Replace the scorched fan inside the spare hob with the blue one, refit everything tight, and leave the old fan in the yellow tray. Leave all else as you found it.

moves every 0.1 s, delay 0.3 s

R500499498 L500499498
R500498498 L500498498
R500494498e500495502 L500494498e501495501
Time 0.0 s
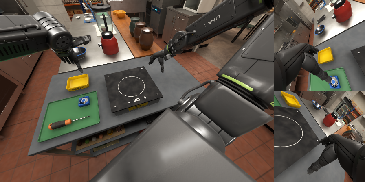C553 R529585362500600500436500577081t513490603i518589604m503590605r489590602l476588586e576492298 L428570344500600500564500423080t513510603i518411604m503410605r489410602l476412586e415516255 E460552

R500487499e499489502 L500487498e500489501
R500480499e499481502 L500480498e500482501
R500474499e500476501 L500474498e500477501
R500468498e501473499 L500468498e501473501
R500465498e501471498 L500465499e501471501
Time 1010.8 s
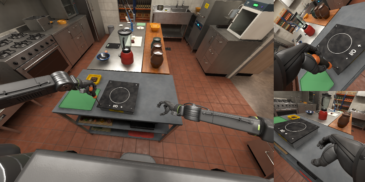C552 R539638319448585495491500600044t513511605i520568605m506568605r492534555l482533550e622570259 L429617342499600497480496402025t513481604i521444605m505442606r491464547l482465543e375552265 E506552

L502498500501448501500e536460554
L500498499500454502500e543445552
L497497499500457503500e546445546
L495495499500460503500e544453537
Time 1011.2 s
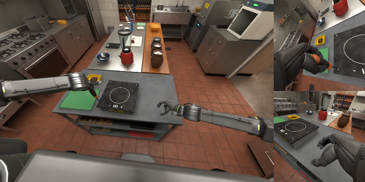C552 R539638318448585495491500600044t513511605i520568605m506568605r492534555l482533550e621571259 L429617342501600499551498414025t513481604i521444605m505442606r491464547l482465543e381550278 E506551

L495496499500470503500e534468526
L496496499500482502500e520482514
Le511492507
hold
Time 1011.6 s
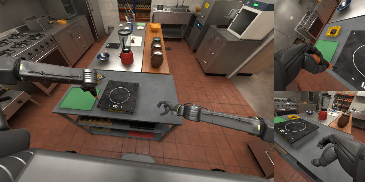C552 R539638318448585495491500600044t513511605i520568605m506568605r492534555l482533550e621571259 L429616342501600499584499446025t513481604i521444605m505442606r491464547l482465543e393535292 E506552

L499499498
hold
hold
L502500498
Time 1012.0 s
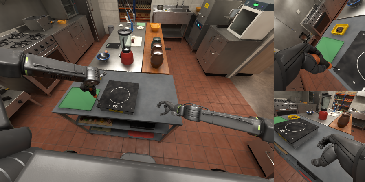C552 R539638318448585495491500600044t513511605i520568605m506568605r492534555l482533550e621570259 L429616343500600500589500455025t513481604i521444605m505442606r491464547l482465543e398530296 E506552

L502500498500501500500
L502501498
L501502498
L501504498
L500505499
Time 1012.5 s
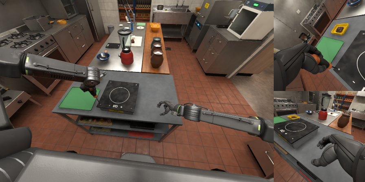C552 R539638318448585495491500600044t513511605i520568605m506568605r492534555l482533550e621570259 L429616342499600499589500455025t513481604i521444605m505442606r491464547l482465543e398530296 E506552

L500505499500504499500
L500503499501509499500
L499502499500520500500
L498502499500531500500
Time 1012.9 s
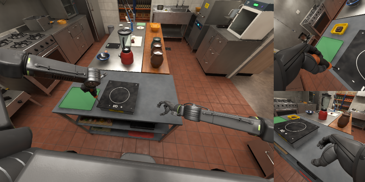C552 R539638318448585495491500600044t513511605i520568605m506568605r492534555l482533550e621570259 L429617342500600499589500454025t513481604i521444605m505442606r491464547l482465543e399531296 E506552

L497502499500543500500e467514469
L498501498500552499500e456528455
L498501498500558499500e452540445
L498501498501561500500e457546441
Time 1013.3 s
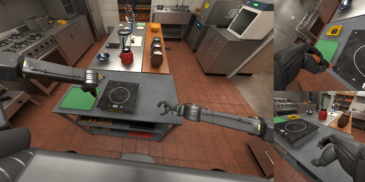C552 R539638318448585495491500600044t513511605i520568605m506568605r492534555l482533550e621570259 L429618343500600499579500439025t513481604i521444605m505442605r491464547l482465543e395531294 E506552

L497501498502563500500
Re500500501 L497501498502563500500e476534453
L498501499501563499500
L497501500501562499500e491515480
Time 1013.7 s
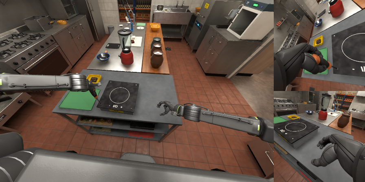C552 R539638319448585495491500600044t513511605i520568605m506568605r492534555l482533550e621571259 L429618343500600498531498405025t514481604i521444605m505442605r491464547l482465543e382542279 E506551

L497501501502562499500
L497501502502562498500
L498501502502562498500
L499500502502562497500
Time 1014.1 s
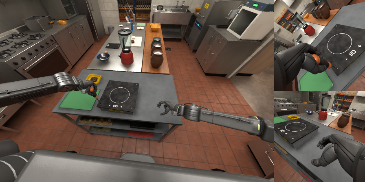C552 R539638319448585495491500600044t513511605i520568605m506568605r492534555l482533550e621570260 L429618342499600497463497407025t514481605i521444605m505443605r491464547l482465543e375550267 E506551

L501500501501563497500
L502500500501563497500
L502501499500563498500
L502501499500562498500t500480494e530499548
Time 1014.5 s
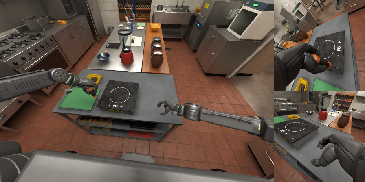C552 R539637319448585495491500600044t513511605i520568605m506568605r492534555l482533550e621570259 L428618343498600499413497451025t514481605i521444605m505443605r491464547l482465543e377550271 E506552

L502500499500558499500
Re499499501 L502501499499551499500e531492540
L501501499499536499500
hold
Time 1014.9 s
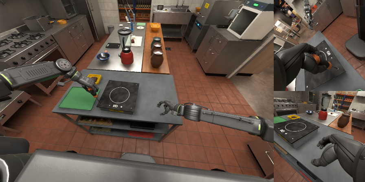C552 R539637319448585495491500600044t513511605i520568605m506568605r492534555l482533550e622570259 L428618343499600500402499517025t514481605i521444605m505443605r491464547l482465543e384550283 E506552

hold
hold
hold
hold
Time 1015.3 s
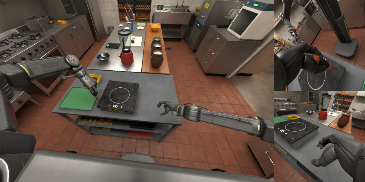C552 R539638318448585495491500600044t513511605i520568605m506568605r492534555l482533550e621571259 L428618343500600500419500558025t513480604i521444605m505442605r491464547l482465543e391549293 E506551

L500496499500499500500e501495500
L500493499500495500500
L501492499500486500500
L501494498500474500500
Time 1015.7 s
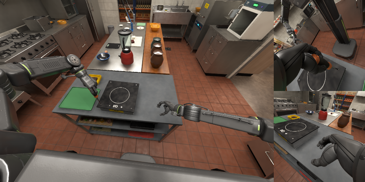C552 R539638318448585495491500600044t513511605i520568605m506568605r492534555l482533550e621571259 L429618343500600500420500560025t513480604i521444605m505442605r491464547l482465543e392549293 E506552

L500497497500457500500
L500498498500442500500
L500498498500432500500
L500499498500428500500
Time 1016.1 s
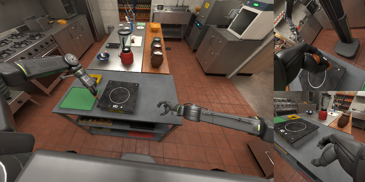C552 R539638318448585495491500600044t513511605i520568605m506568605r492534555l482533550e621570258 L429617342500600500413500550025t513480604i521444605m505442606r491464547l482465543e389547290 E506551

L501498499501429499500
L502498499502432499500
L504497499502434498500e487509470
Re499501501 L504497499502436498500e493510479
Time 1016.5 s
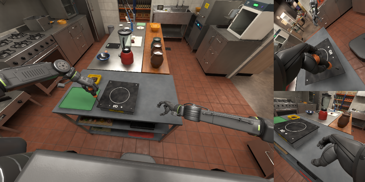C552 R539638318448585495491500600044t513511605i520568605m506568605r492534555l482533550e622571259 L428617342498600499401498484025t513480604i521444605m505442606r491464547l482465543e380548277 E506551

L504497499502435499500e497508493
L503496500503431499500
L502496502504428500500
L501496503504425500500
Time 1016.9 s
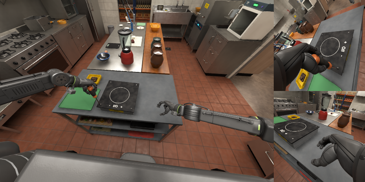C552 R539638319448585495491500600044t513511605i520568605m506568605r492534555l482533550e622570259 L428617342498600497438497422025t513480604i521444605m505442606r491464547l482465543e375550266 E506552

L501496502504430500500
L502497501503440501500e525489548
L502499500501451501500e532469550
L501499499500458501500e538452549
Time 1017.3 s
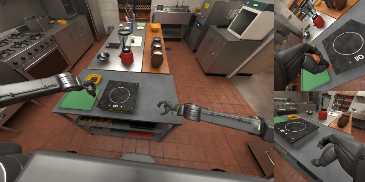C552 R539637319448585495491500600044t513511605i520568605m506568605r492534555l482533550e622570259 L429616342500600497510497401025t513480604i521444605m505442606r491464547l482465543e377551271 E506552

L498498499500460502500e542446545
L495496499500461503500e544450539
L495496499500467503500e538462530
L496496499500478502500e527476519
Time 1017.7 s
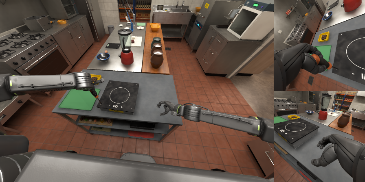C552 R539638318448585495491500600044t513511605i520568605m506568605r492534555l482533550e622571259 L430617342502600499564498423025t513480604i521444605m505442606r491464547l482465543e386544285 E506551

Le515489510
hold
hold
hold
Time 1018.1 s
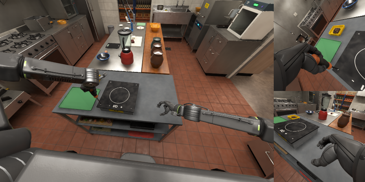C552 R539638318448585495491500600044t513511605i520568605m506568605r492534555l482533550e621571259 L429617343501600500587500451025t513480604i521444605m505442606r491464547l482465543e397532295 E506551

hold
hold
L501500498
L500503498
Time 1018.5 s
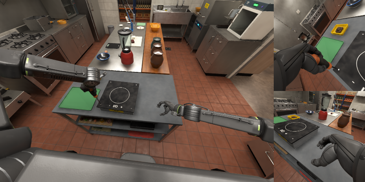C552 R539638318448585495491500600044t513511605i520568605m506568605r492534555l482533550e621571259 L429616343500600500589500455025t513480604i521444605m505442606r491464547l482465543e398530296 E506552

L500505498499501500500
L500505499499505500500
L500504499500511500500
L499502499500521500500
L499502498500532500500
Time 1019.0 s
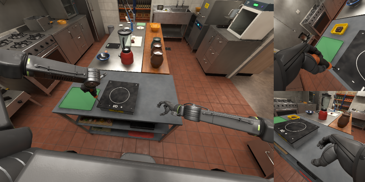C552 R539638318448585495491500600044t513511605i520568605m506568605r492534555l482533550e621571259 L429617342500600499589500454025t513480604i521444605m505442606r491464547l482465543e398531296 E506552

L498502498500544500500e467515468
L498501498500553500500e457529455
L499501498500559499500e452540444
L498501498501561500500e458544442
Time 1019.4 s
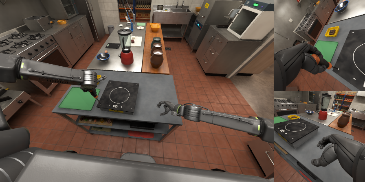C552 R539638318448585495491500600044t513511605i520568605m506568605r492534555l482533550e621571259 L429618343500600499575500434025t513480604i521444605m505442606r491464547l482465543e395532293 E506551

L497501498501562500500e466541444
L497501498501562500500
Re500501500 L497501499501562499500t502480494e486524466
L498501500502562499500
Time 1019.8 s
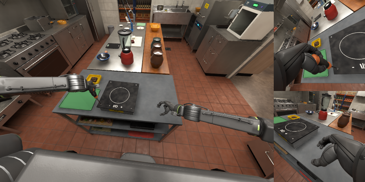C552 R539638319448585495491500600044t513511605i520568605m506568605r492534555l482533550e621571259 L429619343500600498521498402025t513480604i521444605m505442605r491464547l482465543e381542279 E506551

L497501501502562498500
L497500501502562498500
L498500502502562498500
L500500502501562498500
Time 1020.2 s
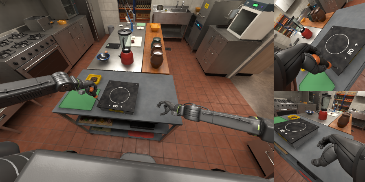C552 R539638319448585495491500600044t513511605i520568605m506568605r492534555l482533550e621571259 L429618342498600498454497411025t514481604i521444605m505443605r491464547l482465543e375550267 E506552

L502500501501563497500
L503500500500563497500
L503500499500563498500e526501545
L502500499500562498500e530499548
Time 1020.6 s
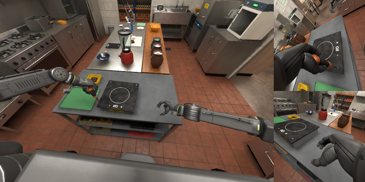C552 R539638319448585495491500600044t513511605i520568605m506568605r492534555l482533550e621571259 L428618343497600500408497460025t514481604i521444605m505443605r491464547l482465543e377550271 E506552

L502500499499557499500
L502500499499550499500e531493539
L501500499499534500500
hold
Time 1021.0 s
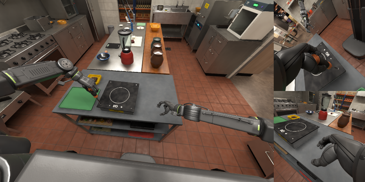C552 R539638319448585495491500600044t513511605i520568605m506568605r492534555l482533550e621571259 L428618343499600501404499527025t514481604i521444605m505442605r491464547l482465543e384550283 E506551

hold
hold
hold
hold
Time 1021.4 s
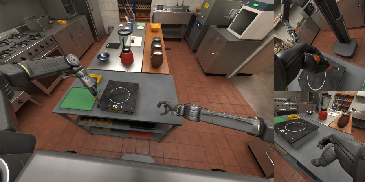C552 R539638318448585495491500600044t513511605i520568605m506568605r492534555l482533550e621571258 L428618343500600501420500559025t514480604i521444605m505442605r491464547l482465543e391549292 E506551

L501496499500499500500
L501493499500495500500e499496499
L501492499500486500500e493495491
L500494498500474500500e487495484
L500497497500457500500
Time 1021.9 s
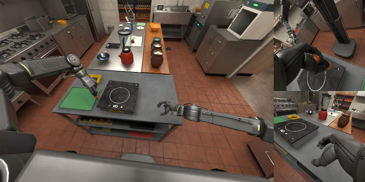C552 R539638318448585495491500600044t513511605i520568605m506568605r492534555l482533550e621571259 L428618343500600500420500560025t514480604i521444605m505442605r491464547l482465543e391549293 E506552

L500498498500442500500
L500498498501432499500
L500498498501429499500
L501498498501429499500e476510453
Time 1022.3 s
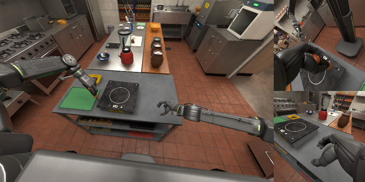C552 R539638318448585495491500600044t513511605i520568605m506568605r492534555l482533550e621571258 L428617342499600500408499539025t514480604i521444605m505442606r491464547l482465543e387547288 E506551

L502498499501432499500
L504497499502434498500
L504497499502436498500
Re499500501 L504497499503435499500e497507493
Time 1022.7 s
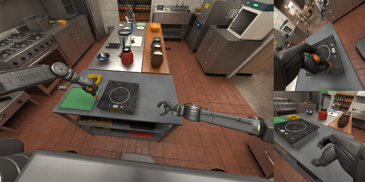C552 R539638318448585495491500600044t513511605i520568605m506568605r492534555l482533550e622571259 L428617342497600499406497465025t514480604i521444605m505442606r491464547l482465543e378549273 E506551

L503496501503431499500
L502496502503428500500
L501496503504425500500t500480494
L501497502504430500500
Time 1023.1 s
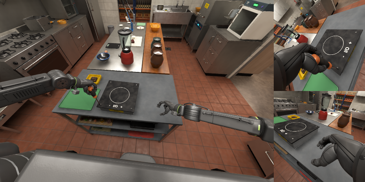C552 R539638319448585495491500600044t513511605i520568605m506568605r492534555l482533550e622571259 L429617342498600497452496412025t514480604i521444605m505442606r491464547l482465543e375551265 E506552

Re500500500 L502498501503440501500e526486549
L502499500501450501500e532465551
L500498499500456502500e540448551
L497497499500459502500e543444545
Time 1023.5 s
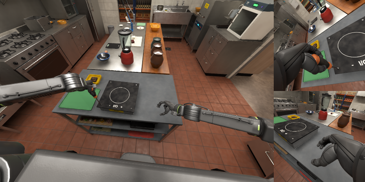C552 R539638319448585495491500600044t513511605i520568605m506568605r492534555l482533550e622571259 L429617342500600498529498404025t513480604i521444605m505442606r491464547l482465543e379552274 E506552

L495496499500460503500e545450539
L496495499500468503500e537464529
L497496499500480502500e525479518
hold
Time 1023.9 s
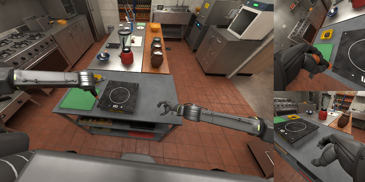C552 R539638318448585495491500600044t513511605i520568605m506568605r492534555l482533550e621571258 L430617342502600499572498431025t513480604i521444605m505442606r491464547l482465543e389540289 E506552

hold
hold
hold
hold
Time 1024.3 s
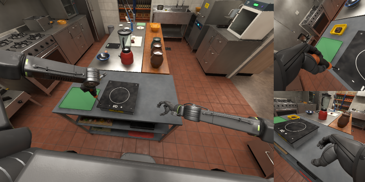C552 R539638318448585495491500600044t513511605i520568605m506568605r492534555l482533550e621571258 L429616342500600500588500453025t513480604i521444605m505442606r491464547l482465543e397531295 E506551

L500499499500499500500
L499500499
L499503499
L499505498
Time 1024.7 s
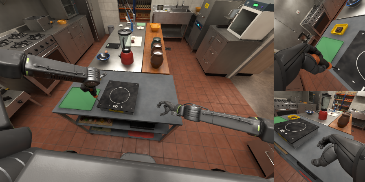C552 R539638318448585495491500600044t513511605i520568605m506568605r492534555l482533550e621571258 L429616342500600500589500454025t513480604i521444605m505442606r491464547l482465543e398531296 E506552

L500506498500503500500
L500505499500508500500
L499503499500520500500
L499502498500534500500
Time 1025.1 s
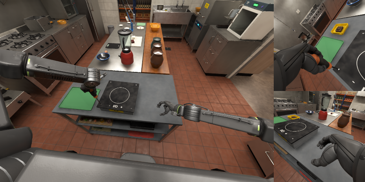C552 R539638318448585495491500600044t513511605i520568605m506568605r492534555l482533550e621571258 L429618342500600500589500455025t513480604i521444605m505442606r491464547l482465543e398531296 E506552

L499501498500544500500e465517467
L499501498500549500500e457531457
L498501498500551500500e457539451
L498501499501548500500e462541450
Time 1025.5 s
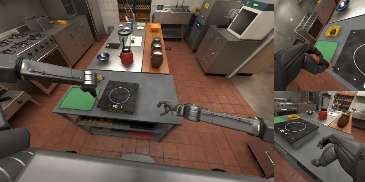C552 R539638318448585495491500600044t513511605i520568605m506568605r492534555l482533550e621571259 L428618343500600499576500435025t513480604i521444605m505442606r491464547l482465543e395532294 E506551

L497501499501535500500
L498500499501520500500
L499501499501509500500
hold
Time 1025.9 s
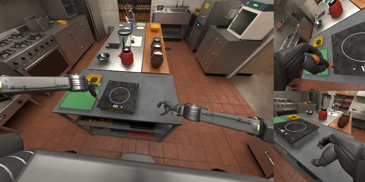C552 R539638319448585495491500600044t513511605i520568605m506568605r492534555l482533550e622571259 L429618343500600499532499405025t513480604i521444605m505442606r491464547l482465543e382542280 E506551

L500501499
hold
L499501499500501500500t502480494i498508498
L500501499500507500500
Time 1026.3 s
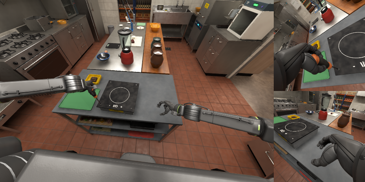C552 R539638319448585495491500600044t513511605i520568605m506568605r492534555l482533550e621571259 L428618343499600500520500402025t513480604i521444605m505442606r491464547l482465543e379546274 E506551

L500501499500515500500e493508488
L500501498500524500500
L499501498500530499500e490514480
L499501498500533500500
L498501499500535500500
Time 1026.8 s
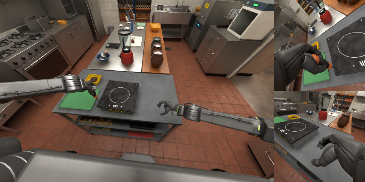C552 R539638319448585495491500600044t513511605i520568605m506568605r492534555l482533550e621571259 L429618343499600500514500401025t513480604i520444605m505442606r491464547l482465543e378547273 E506552

L499501499500535500500e496506490
L499501500500535499500
L499501500500535499500
L499501500501535499500
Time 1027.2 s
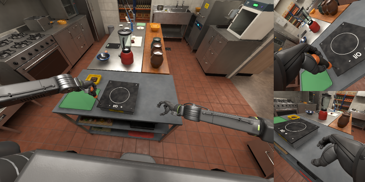C552 R539638319448585495491500600044t513511605i520568605m506568605r492534555l482533550e621571259 L429618343499600499480499402025t513480604i520444605m505442606r491464547l482465543e376550267 E506552

L499501500501535499500
L500501500501535499500
L500501499500536500500
L500501499500536500500
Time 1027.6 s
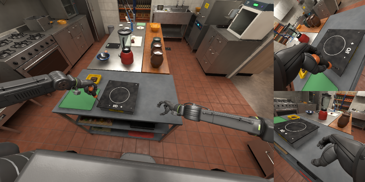C552 R539637319448585495491500600044t513511605i520568605m506568605r492534555l482533550e621571259 L428618343499600499444499417025t514480604i520444605m505442605r491464547l482465543e375551266 E506552

L501500499500536499500
L501500499500536499500
L501501499500536499500
L501501499500536499500t498480494
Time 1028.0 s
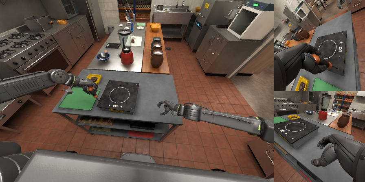C552 R539637319448585495491500600044t513511605i520568605m506568605r492534555l482533550e621571259 L428618343499600500417499444025t515480604i520444605m505442605r491464547l482465543e376550269 E506552

L501500499500536499500
L501500499500534499500t496480494
L501501499500529500500
L501500499500522500500
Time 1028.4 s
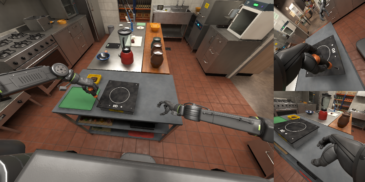C552 R539637319448585495491500600044t513511605i520568605m506568605r492534555l482533550e622571259 L428618343499600500402500480025t516480604i520443605m505443605r491464547l482465543e379550275 E506551

L500499499500498500500t494480494
hold
hold
hold
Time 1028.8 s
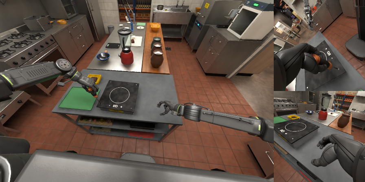C552 R539637318448585495491500600044t513511605i520568605m506568605r492534555l482533550e622570259 L428618343500600501401500513024t517480604i520443605m505443605r491464547l482465543e383551282 E506551

hold
L501499499500497500500
L501497499500495500500t495481494
L501495498500495500500
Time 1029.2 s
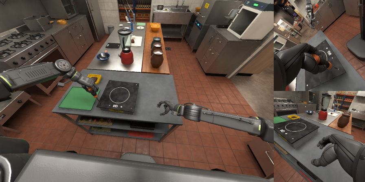C552 R539637318448585495491500600044t513511605i520568605m506568605r492534555l482533550e622570259 L428618343500600501400500505025t515480604i520443605m505443606r491464547l482465543e382551280 E506552

L500491498
L500486498
L501481498500499500500
L501480496498495499500
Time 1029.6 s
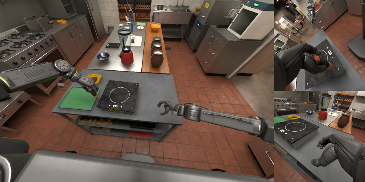C552 R539637318448585495491500600044t513511605i520568605m506568605r492534555l482533550e622570258 L428617343500600500400500501025t513480604i520443605m505442606r491464547l482465543e381551279 E506551

L501484495495488498500t502481495i500507499m500513495
L501489494491479497500
L500494493488472496500t504481495i499506498
L500498491486468495500
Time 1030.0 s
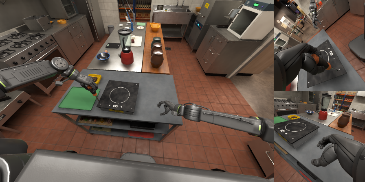C552 R539637318448585495491500600044t513511605i520568605m506568605r492534555l482533550e622570258 L428613342500600500400500498025t508480604i520444605m505441606r491464547l482465543e380550277 E506551

L500499490486466494500t505481495
L501501489485465494500
L501502489485464493500
L500505489486465489500t505480494
